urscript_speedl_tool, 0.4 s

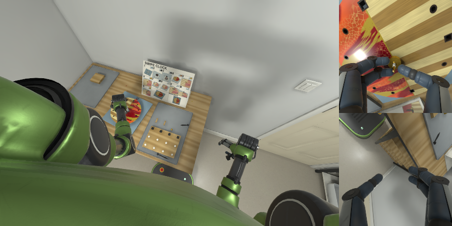R 356 851 181, -25 90 35, -52 -43 74, 56, tips 0 -37 145, 12 36 147, -12 36 147. L -356 926 510, 2 100 -3, -48 4 88, 11, tips 0 13 126, 12 -20 132, -12 -10 129. Base. Camera 1828, 0 89 46, 100 0 0

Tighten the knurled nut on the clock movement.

speedl(in_tool([0.000, 0.000, 0.000, 0.00, 0.00, 0.00]), a=5) # right
rq_move(142) # right
set_thumb([0.000, 0.000, 0.000]) # right
set_index([0.000, 0.000, 0.000]) # right
set_middle([0.000, 0.000, 0.000]) # right
speedl(in_tool([0.000, 0.000, 0.000, 0.00, 0.00, 0.00]), a=5) # left
rq_move(226) # left
set_thumb([0.000, 0.023, 0.005]) # left
set_index([0.000, -0.049, 0.023]) # left
set_middle([0.000, -0.011, 0.006]) # left
set_base([0.000, 0.000, 0.000])
